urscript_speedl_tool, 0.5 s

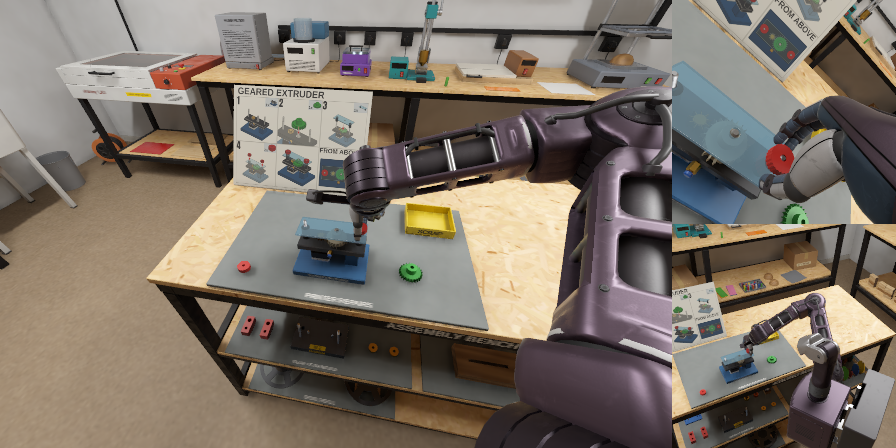R 46 366 396, -2 100 -1, 19 1 98, 32, tips 13 17 104, 20 61 105, 5 62 105, -8 34 55, -18 32 50. Base. Head -24 42. Camera 492, 0 67 75, 100 0 0

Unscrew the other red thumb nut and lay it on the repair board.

speedl(in_tool([-0.003, 0.002, 0.000, -0.02, -0.01, 0.97]), a=5)
rq_move(185)
set_thumb([-0.002, 0.010, 0.000])
set_index([0.000, -0.010, 0.000])
set_middle([0.000, -0.010, 0.000])
set_ring([0.000, 0.000, 0.000])
set_little([0.000, 0.000, 0.000])
set_base([0.000, 0.000, 0.000])
set_head([0.00, 0.00])
